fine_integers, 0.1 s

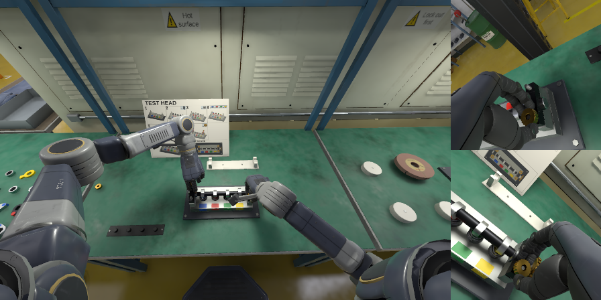R 394 -104 121, 0 1 -100, 100 10 0, 19, tips 14 29 124, 23 63 124, 7 63 124, -10 43 56, -22 42 51. L 450 126 120, 1 -1 -100, 96 27 0, 18, tips 15 -31 124, 23 -64 125, 6 -64 124, -10 -43 56, -22 -42 51. Base. Camera 111 -2 711, 66 -1 -75, -2 -100 0
39415,-10397,12130,-21045,-23249,-69,1852,1433,2942,12408,2316,6251,12445,653,6337,12415,-1011,4335,5576,-2194,4172,5075,44988,12580,12042,18904,24931,-83,1789,1505,-3076,12363,2347,-6380,12486,554,-6351,12439,-1009,-4298,5599,-2191,-4180,5103,0,0,0

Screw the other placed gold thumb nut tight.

39431,-10490,12187,-23764,-20548,39,475,1433,3342,12308,2316,6151,12445,653,6237,12415,-1026,4362,5561,-2156,4172,5070,44989,12599,12075,21896,22539,-90,410,1505,-3476,12263,2347,-6180,12386,553,-6151,12339,-1024,-4325,5582,-2144,-4133,5163,5,-10,-4
